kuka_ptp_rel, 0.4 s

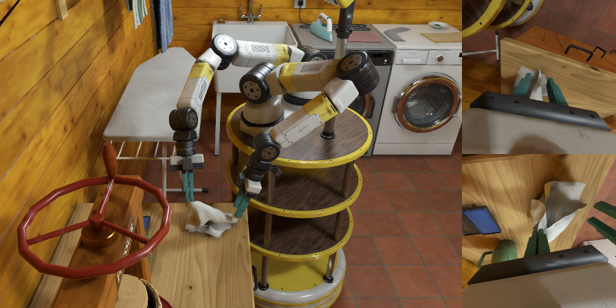R joints -60 83 51 71 -45 41 -35, 24 566 117, -37 28 -88, -60 -80 0, 2. L joints 10 -68 -111 139 -94 34 -4, -91 448 69, 22 23 -95, -76 65 -2, 40. Camera -846 1279 986, 59 -61 -53, -72 -70 1

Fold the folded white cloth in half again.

R: GRIP(3.0)
L: PTP_REL {A1 -2.99, A2 -1.67, A3 -5.42, A4 -1.58, A5 -6.28, A6 -3.42, A7 0.84}
